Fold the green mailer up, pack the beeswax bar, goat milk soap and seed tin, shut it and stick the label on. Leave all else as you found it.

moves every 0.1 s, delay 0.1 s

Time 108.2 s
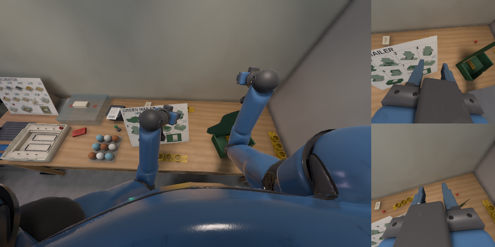C558 R573601377514558580599500483044e555641298 L487627342525572564593500463045e451650260

L503500499500500500500 B507551518
B506543515
B504534512
B503524509
B502514505
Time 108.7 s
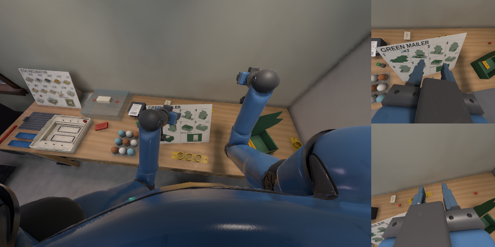C558 R573601377514558580599499483044e559641298 L487627342526572564593500463045e454650260

B502506502
B503507503
B506515506
B510526510
B514537514
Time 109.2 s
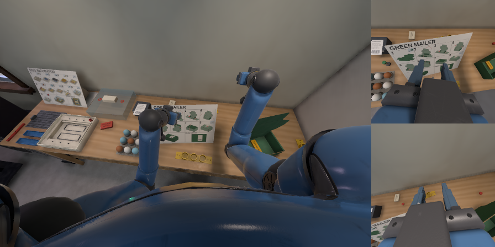C558 R572602377514558580599501483044e553641299 L485627342525572564593501463045e449650261

B517546517
B519552519
B521556521
B522559523
B522561524
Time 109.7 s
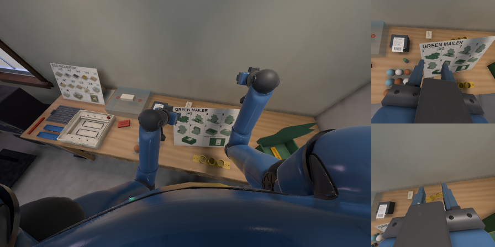C558 R572601377514558580599500483044e555641299 L486627342525572564593500463045e450650261

B522562524
B522561524
B521558523
B520554521
B518548518
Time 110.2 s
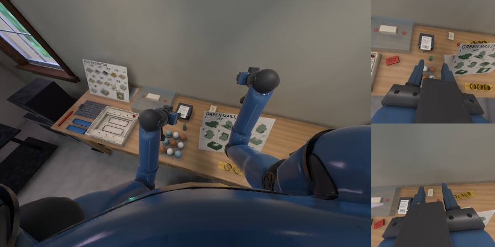C558 R573601377514558580599499483044e556641298 L487627342526572564593500463045e452650261

B515540516
B512531513
B509522509
B505513505
B502506502
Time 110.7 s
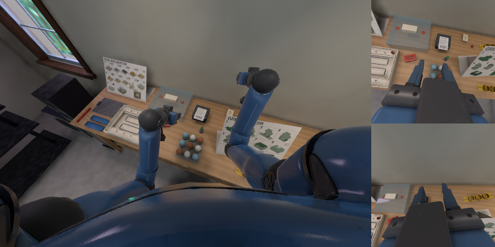C558 R573601377514558580599499483044e559641298 L487627342526572564593500463045e455650260

B504506503
L503501499 B510513506
B516523509
B521532513
B525540516
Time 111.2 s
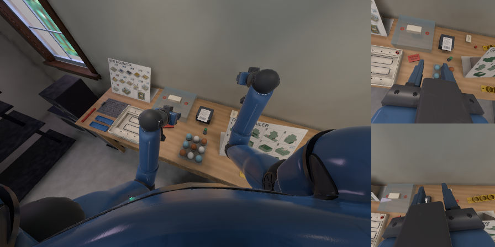C558 R572601377514558581599501483044e553641300 L485627343525572565593501463045e448650262

B529546519
B531550520
B533552522
B534553522
B534554523
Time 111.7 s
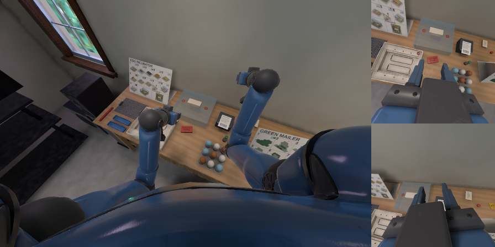C558 R572601377514558580599500483044e555641300 L486627342525572564593500463045e450650262

B534553522
B533551522
B530548520
B527543518
B523536515
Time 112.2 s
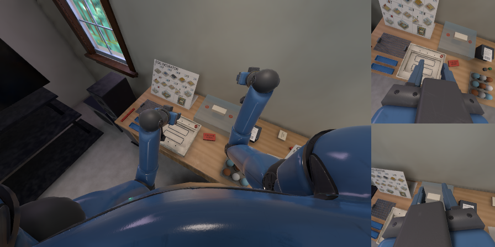C558 R573601377514558580599499483044e557641298 L487627342526572564593500463045e452650260

B519529512
B513521509
B508512506
B503504502
hold
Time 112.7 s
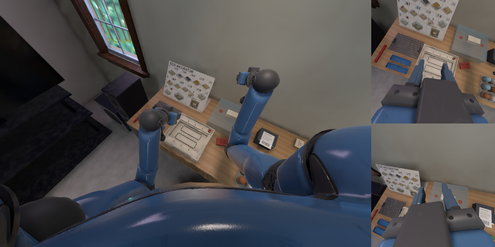C558 R573601377514558580599499483044e560641297 L487627342526572564593500463045e455650260

hold
hold
hold
hold
hold
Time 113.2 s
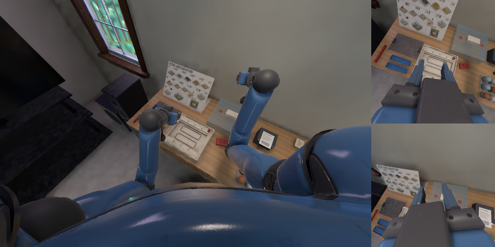C558 R572601377514558580599500483044e558641298 L486627342525572564593500463045e453650261

hold
hold
R505502498500500500532 L504501499500501501535
R523508493498503501500 L517504499499507502500
R542514488496505501500 L530508500497514504500
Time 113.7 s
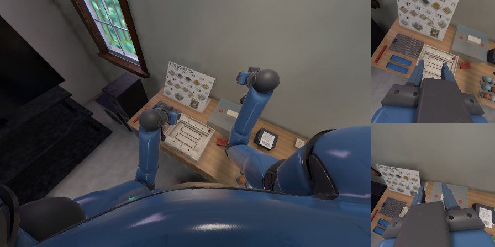C558 R574602377514558580598500483044e560641297 L488627342526573564592501461045e455650261

R552518485495506501500 L537509500497518506500
R554518484496506502500 L539509500497518506500
R553518484496507502500 L539509499496517506500
R552517484495507501500 L538509499496517506500
R551517484494506501500 L536508499497518505500
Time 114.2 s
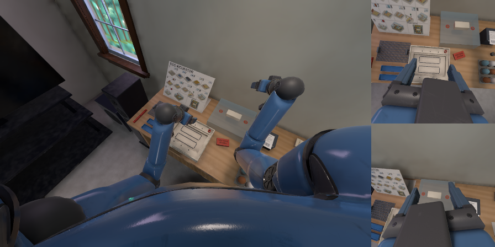C558 R602611368521565573596501471076e572643290 L508632342536580549575507434080e462646268

R551517484494506501500 L536508499498518504500
R551517484493507501500 L536509499498517504500
R552517484492507501500 L537509499498517505500
R552516484492507502500 L536509499497517506500
R552517484492506502500 L536508499497518505500
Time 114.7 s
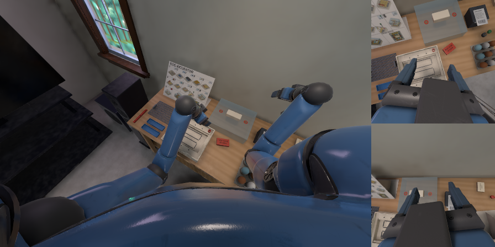C558 R630619359527575561592499460076e584640287 L528636341541585532548509413080e472640275

R552517484491506502500 L536508498497518505500
R549516484491506503500 L534508498497517506500
R540513487493505503500 L527507499497513505500
R530510490494504502500 L521505499498510503500
R525508491494503502500 L517504499498509503500
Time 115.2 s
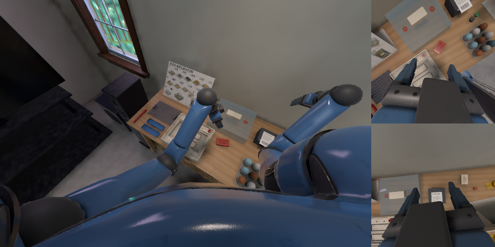C558 R655627351528584546587498451076e595634288 L545640341539591514520507402080e481632281

R526508491494503502500 L517505500498509504500
R536512489494504502500 L524506500497512504500
R547515485493506503500 L532508499497516505500
R551517484492506503500 L536508499497518506500
R552517484493506502500 L534508499497516505500
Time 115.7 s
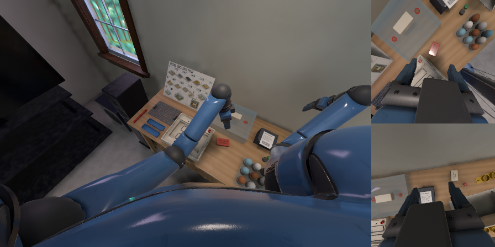C558 R676633345526591533583496445076e607625288 L560643340533594501495503400080e493620287

R552516484493506501500 L520505500498510503500
R550515483493506501500
R546513485493506501500
R543512486494506501500
R531508490496504500500
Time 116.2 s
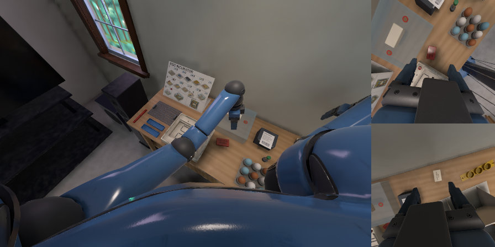C558 R703642336525595517577491437076e622606289 L566644340529596495482500402080e496615289

R514504495
hold
hold
R499500501
R499500501500500500500
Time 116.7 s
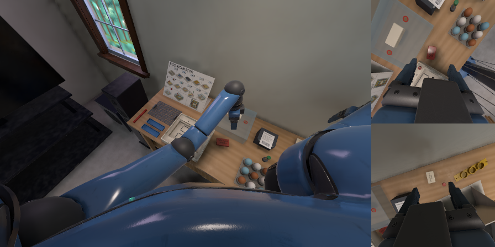C558 R708643334526596515576490436076e623603289 L566645340529596495482500402080e496615289

R500501500
L500500499
hold
hold
hold
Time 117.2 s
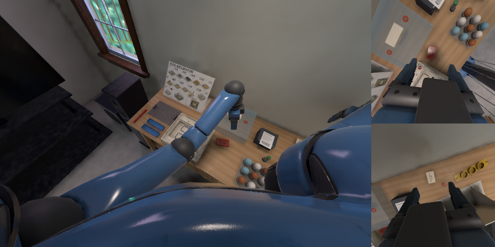C558 R708644334525596514576490436076e623603289 L566644340529596495483500402080e496615289

L499501500
R499503500 L499504500
R500508500e500507501 L500509500e501507501
R500514500e501513501 L500514500e501513501
R500519500e501517500 L500518500e501517501
R500522500e500519500 L500521501e500519500
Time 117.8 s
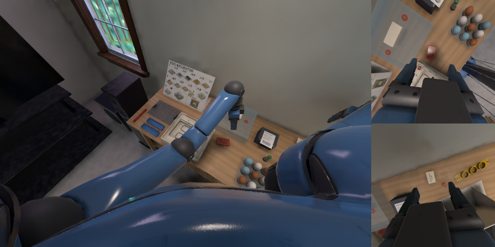C558 R708644334525596514576490436076e624604289 L566644340529596495482500402080e496616289

R500526500e500521500 L500526500e500521500
R500525500e500521500 L500526500e500521500
R500523500e500520500 L500524499e500521500
R500522499e500520500 L500522500e500520500
R500521499e500520500 L500521500e501520500
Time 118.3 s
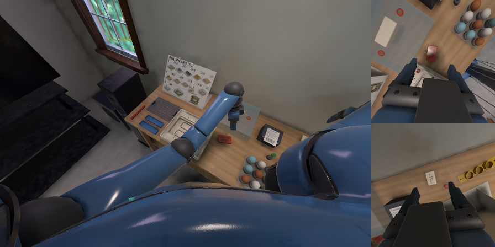C558 R708645334525596515576490436076e623604289 L566646340529596495482500402080e496617289

R500522500e500520500 L500521500e501520500
R499521500e500520501 L500520500e501520500
R499521500e500520501 L500521500e500520500
R500522500e500519500 L499522500e500520500
R500521500e501518500 L499522500e500520500
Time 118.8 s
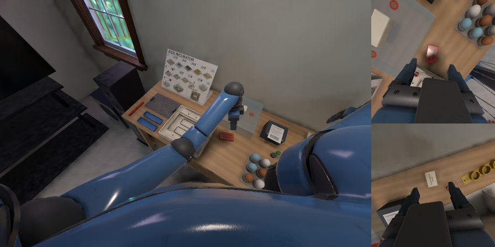C558 R708645334525596514576490436076e623604289 L566646340529596495483500402080e496617289

R500519500e501518501 L500519500e501519501
R500520500e500519500 L500520500e501519500
R500521500e500519500 L500521499e501519500
R500520500e500519500 L500520499e501519500
R500520499e500520500 L500521500e501519500
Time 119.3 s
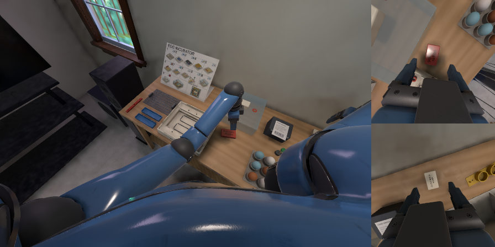C558 R708645334525596514576490436076e623604289 L566646340529596495483500402080e496617289

R500521499e500520500 L500522500e500520500
R500522500e500519500 L499522500e500520500
R500520500e500519501 L500520500e501519501
R500520500e500520501 L500520500e501519501
R500520500e500520501 L500520500e501519501
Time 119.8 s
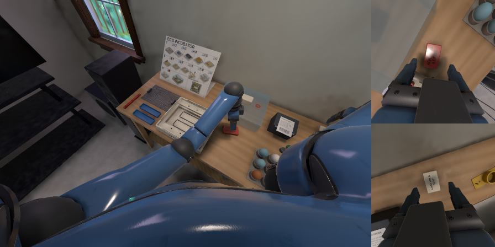C558 R708645334525596514576490436076e623604289 L566646340529596495483500402080e496617289

R499517500e501519501 L500517500e501518501
R499511500e501514501 L500512500e501514501
R500506500e501506501 L500506500e501507501
hold
L499501499
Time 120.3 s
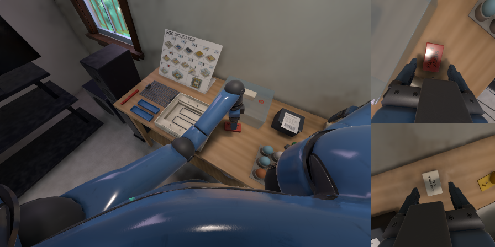C558 R708643334525596514576490436076e623602289 L566644340529596495483500402080e496615289

hold
hold
hold
R500512499500501500500 L500513500500499500500
R500523498 L499524501500498500500
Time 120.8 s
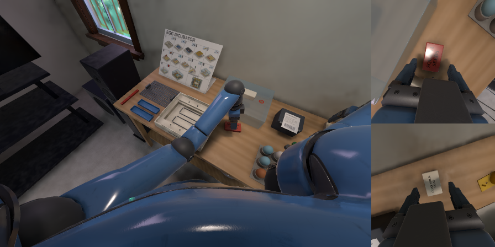C558 R708645334526596514575490435076e623603289 L566646340529596495483500401080e496616289

R500528498 L499528501
R501527499 L499526501501499500500
R501521499500501500500 L499521500
R500514500 L500515500
R500507500 L500507500500500500500
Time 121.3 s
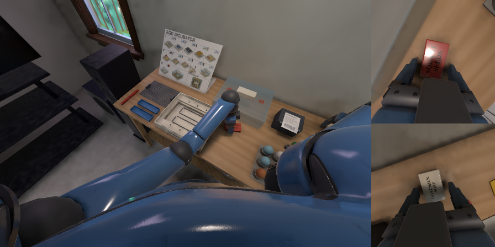C558 R709657333526596514575490434076e622605289 L566658341529596496485500401080e494619287

hold
hold
R500501500500500500471 L500501500500500500471
hold
hold
hold
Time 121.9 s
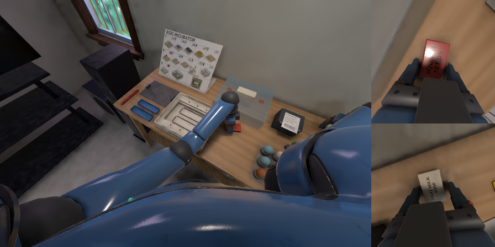C558 R709657333526596514575490434062e623605289 L566658341529596496485500401058e494619287

hold
hold
R500499500 L500500500
R500495500500500500492 L500495500500500500495
R500487500 L500487500
R500473500 L500473500
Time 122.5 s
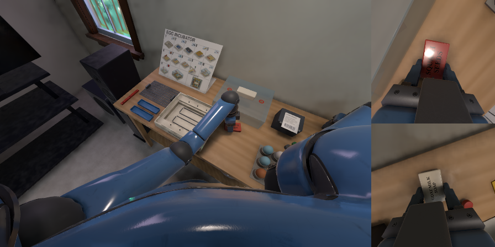C558 R708656333525596514575490434053e623605289 L566656340529596496485500401055e494619287

R500463500 L500464500
R499474499 L499475499
R499492499
L500501500
hold
